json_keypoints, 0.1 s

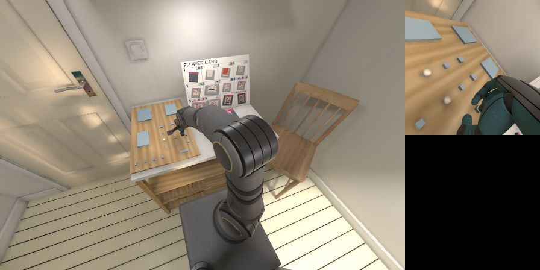R 492 101 47, -2 -1 -100, 99 15 -2, 11, tips 14 23 91, 14 56 92, 5 37 62. Base. Head -18 50. Camera 13 135 578, 61 -20 -77, -31 -95 0
{"arm": {"points": [494.3, 102.5, 166.5, 477.0, 98.5, 46.8, 507.8, 103.3, 46.2], "thumb": [14.2, 22.8, 90.6], "index": [14.3, 56.1, 92.0], "middle": [5.2, 36.8, 62.3]}, "base": [0.0, 0.0, 0.000], "head": [-0.313, 0.873]}

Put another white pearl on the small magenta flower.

{"arm": {"points": [495.2, 133.6, 157.2, 479.7, 132.1, 37.2, 510.8, 135.1, 37.2], "thumb": [14.2, 22.2, 90.5], "index": [14.1, 56.7, 91.6], "middle": [5.2, 37.1, 61.9]}, "head": [-0.311, 0.873]}
